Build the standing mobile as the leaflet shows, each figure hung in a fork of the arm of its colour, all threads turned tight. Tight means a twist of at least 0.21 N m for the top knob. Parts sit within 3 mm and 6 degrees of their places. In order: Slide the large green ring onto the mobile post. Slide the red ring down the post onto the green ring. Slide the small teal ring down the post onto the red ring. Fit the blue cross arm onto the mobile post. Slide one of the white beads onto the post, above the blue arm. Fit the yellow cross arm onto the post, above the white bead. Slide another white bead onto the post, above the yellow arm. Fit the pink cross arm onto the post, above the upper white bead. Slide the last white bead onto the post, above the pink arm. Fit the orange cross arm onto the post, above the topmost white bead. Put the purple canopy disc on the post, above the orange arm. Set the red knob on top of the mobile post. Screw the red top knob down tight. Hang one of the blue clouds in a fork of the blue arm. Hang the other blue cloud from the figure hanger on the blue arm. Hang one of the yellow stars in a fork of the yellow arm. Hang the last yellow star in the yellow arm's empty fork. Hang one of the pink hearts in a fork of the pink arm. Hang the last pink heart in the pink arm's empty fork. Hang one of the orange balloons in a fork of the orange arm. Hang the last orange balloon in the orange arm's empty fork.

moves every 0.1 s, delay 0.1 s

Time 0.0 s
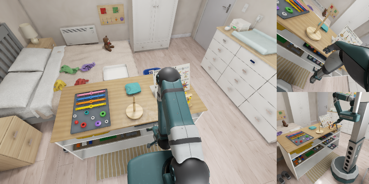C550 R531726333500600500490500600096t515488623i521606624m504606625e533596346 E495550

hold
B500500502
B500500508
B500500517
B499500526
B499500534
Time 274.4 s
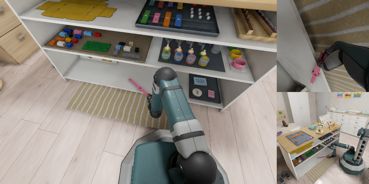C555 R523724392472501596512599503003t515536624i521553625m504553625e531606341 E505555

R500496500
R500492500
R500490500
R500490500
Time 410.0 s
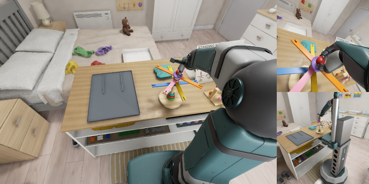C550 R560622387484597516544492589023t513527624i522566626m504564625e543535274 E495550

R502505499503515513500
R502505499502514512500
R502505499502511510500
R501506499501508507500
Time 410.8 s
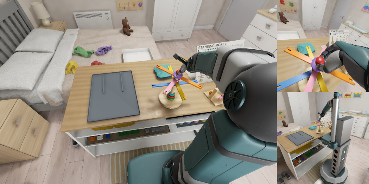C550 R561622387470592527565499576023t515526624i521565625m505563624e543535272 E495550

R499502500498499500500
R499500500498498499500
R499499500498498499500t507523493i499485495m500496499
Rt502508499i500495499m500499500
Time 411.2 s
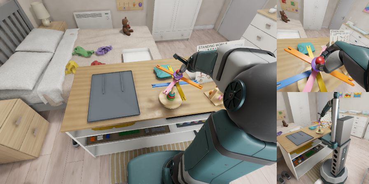C550 R561622387471593525563499578023t515526624i521566626m505562624e543535272 E494550

Rt499499500i500501500m500501500
Rt499497500i500503500m500504500
Rt500495500i500505500m500505500
Rt500494499i500507499m500510500
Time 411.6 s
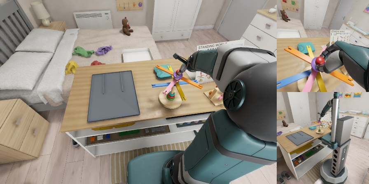C550 R561622387471593524563499578029t515523625i521569626m505565624e543535272 E494550

Rt500496500i500505500m500508501
Rt500499500i500502500m500505501
hold
hold
R499500501499497498500t500501500
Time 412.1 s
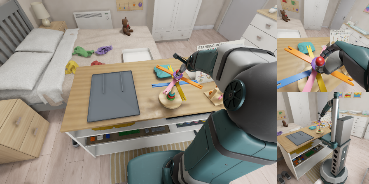C550 R561622387471593524563499578039t515519624i521574626m504574625e543535272 E495550

R499500501498493495500
R499499501498489491500
R499499501498487489500
R498499501498485488500
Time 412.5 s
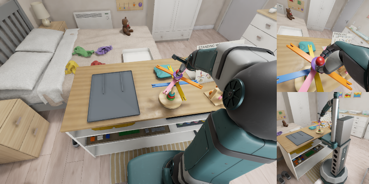C550 R561621387477596519554496584039t515520624i521573626m504574625e543535273 E494550

R498500501497485488500
R498500501497485488500
R498499501498485488500
R497499501498485488500
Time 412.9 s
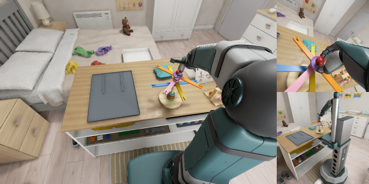C550 R561622387491599512534492594039t515520624i521573626m504574625e543535274 E495550

R497499501498485488500
R497500501498484488500
R498500501498485488500
R498500500498485488500
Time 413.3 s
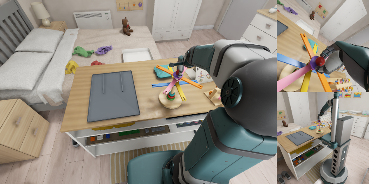C550 R560621387506599509511491599039t515520624i521573626m504574625e543535274 E494550

R498500500498485488500
R497500500498485488500
R497500501498485488500
R498500501498485488500
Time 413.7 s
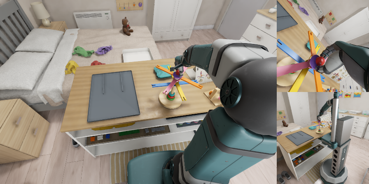C550 R560621387522597509489494599039t515520624i521573626m504574625e543535275 E494550

R498500500498486488500
R498500499498489491500
R499500500499492494500
R499500500500496497500
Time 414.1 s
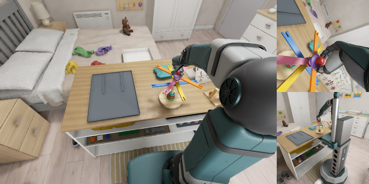C550 R560621387534593511470499595039t515520624i521573626m504574625e543535275 E494550

hold
R500500500
Rt500505500i500494500m500495500
hold
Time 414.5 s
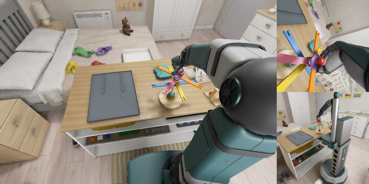C550 R560621387535593512468500595038t515520624i521573626m504573625e543535275 E495550

Rt500505500i500494500
Rt501500500i500494500m500495500
Rt500499500i500499500
Rm500495500
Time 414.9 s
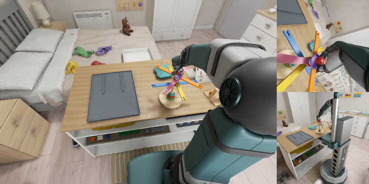C550 R560621387535593512468500595029t515523625i521567626m505567625e543535275 E494550

Rm500495500
Rm500495500
Rt501507498i500494498m500499499
Rt501517496i500488497m500496498
Rt502525493i500483495m500493497
Rt502520495i499486496m500494497
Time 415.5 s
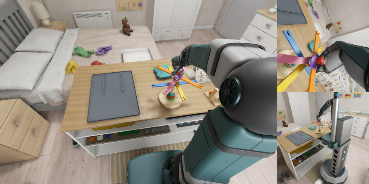C550 R560621387535593512468500595025t515525624i521566625m504563625e543535275 E494550

Ri499486496
hold
Rm500494498
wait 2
R500502500499502501500
R501504500499504503500
R501504500498507506500t503521494i499485496
R502504500497509508500t504524492i499484494m501493497
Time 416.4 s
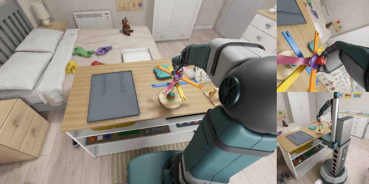C550 R560621388533594511471499596024t514525624i521565625m504563625e543535275 E494550

R502504500497509508500t505527491i499482494m501492497
R502504500498508506500t506528491i499481494
Ri499482494
Rt508528491
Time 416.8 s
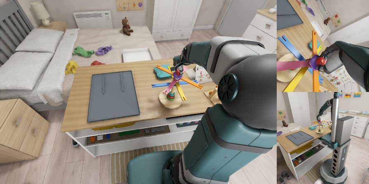C550 R560622388525597505482499598024t512525624i521565625m505563625e543535277 E494550

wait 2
R502504499499503502500
R502504499499506505500
R503504499499509507500t509529490m500492497
R503504499499510508500
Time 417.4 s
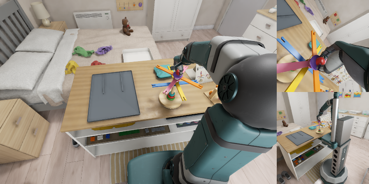C550 R560621388522597504486499599024t512525624i521564625m505563625e544535277 E495550

R503504499499509507500
R502504499499507505500
R502504499499504503500t512528490
hold
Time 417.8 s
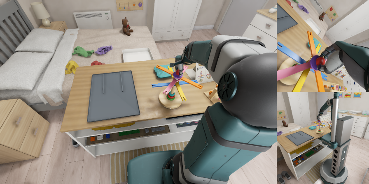C550 R560622388514599501498499600023t510526624i521565625m504563625e544535278 E495550

hold
hold
R501504500499503502500t514528491i498481493
R502504500499506504500
R502504499500509506500
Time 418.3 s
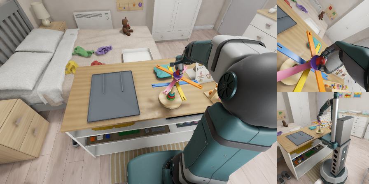C550 R560622388513599501500499600023t510526624i521565625m504563625e544535278 E495550

R502504499500510507500
R503504499500509506500
R502504499500507505500t515528490
R502504499500505503500
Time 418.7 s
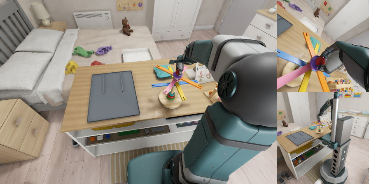C550 R560622388505600500511499599023t511526624i520565625m504563624e544536278 E494550

hold
hold
R501504499500503502500
R502504499500506504500t515529490
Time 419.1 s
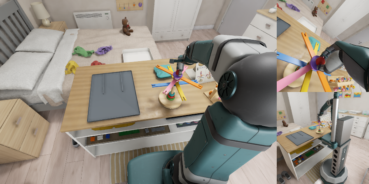C550 R560622388502600500515499599023t512526624i520565625m504563624e544535278 E495550

R502504499501509506500
R502504499501511507500
R502504498501510507500
R502504499500507505500
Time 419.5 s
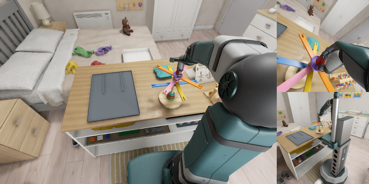C550 R560622388496600502524499597023t512526624i520565625m504563624e544535278 E495550

R501504499500504503500
Rt516529489m500493498
hold
hold
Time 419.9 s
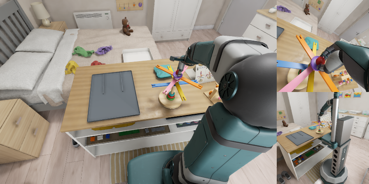C550 R560622388492600503530500595023t512526624i520565625m504563624e544535278 E494550

R501504499500504502500
R501504499501507504500
R502504498502509506500
R502504498503511507500
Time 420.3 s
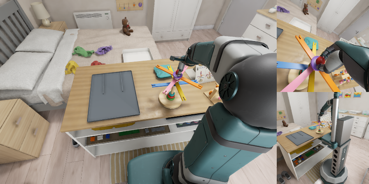C550 R560622388490599504533499594023t513526624i520565625m504563625e544535277 E495550

R502504499502510506500
R501504499501507505500
R501504499
hold
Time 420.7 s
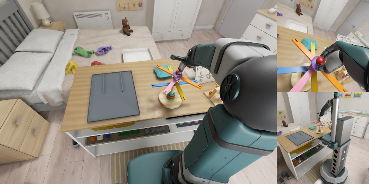C550 R560622387483598509544499590023t515526624i520566625m504563625e544535276 E495550

R500503500500502501500t510528490i500479493m500495499
hold
hold
R499503500501503502500t507528490m501496499
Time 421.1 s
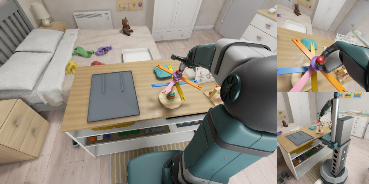C550 R561622387482598510545499589023t519526624i520566625m503561624e544535276 E495550

R499504500502506504500
R500504499503509506500
R500504499504511508500
R500504499505512509500
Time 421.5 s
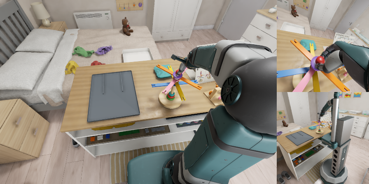C550 R561622387478597514551499586023t518526624i520566625m504562624e543535275 E494550

R500505499505512509500t506528490i500479492
R499505499504510508500
R499505499502507506500
hold
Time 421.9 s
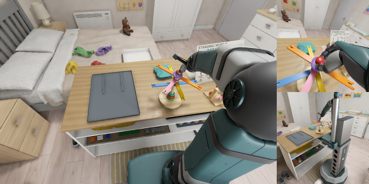C550 R561622387471592525563498578024t517525624i521565625m504563624e543535273 E495550

hold
R498503500499500501500
R498501500498499500500
R498500501498499500500t506529490
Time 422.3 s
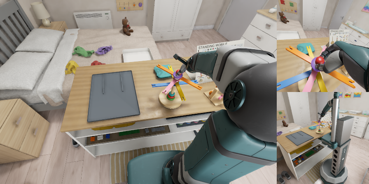C550 R561622387471592527565498576024t517525624i521565625m505563624e543535272 E495550

R498499501498499500500t504522494i499485495m500496500
Rt501508499i500495499m500499500
R498499500t500499500i500501500m500501500
Rt500497500i500503500m500504500
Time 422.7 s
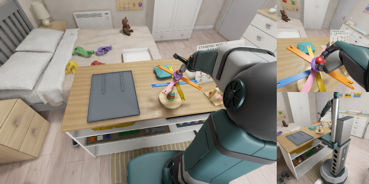C550 R561622387471593524563499578024t517525625i521566626m504562624e543535272 E495550

Rt501495500i500505500m500506500
R499499500500500500500t500494499i500507499m500509500
Rt499497500i500505500m500507501
R500500500
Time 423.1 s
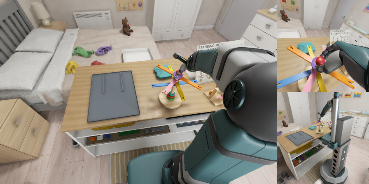C550 R561622387471593524563500578035t517520624i521571626m504569624e543535272 E495550

Rt499501500
Rt499501500i500499500
Rt499501500
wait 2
R500500501499497497500
R499500501499493494500
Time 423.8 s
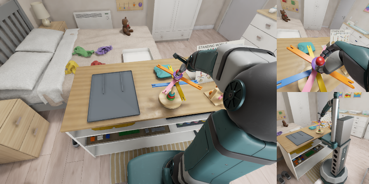C550 R561622387471593524563500578038t515520624i521573626m504573625e543535272 E494550

R498500501498489491500
R498499501498487489500
R498499501497486488500
R498499501497485488500
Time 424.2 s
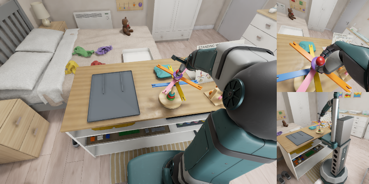C550 R561622387479596518552495586038t515520624i521573626m504573625e543535273 E495550

R498500501497485488500
R498499501498485487500
R498499501498485487500
R497499501498485488500
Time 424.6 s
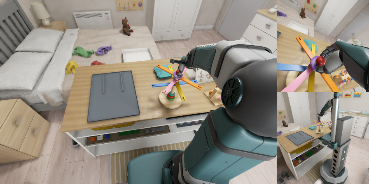C550 R561622387493599511531491595038t515520624i521573626m504573625e543535274 E495550

R497500501497485488500
R498500501497485488500
R498500501498485488500
R498500500498485488500
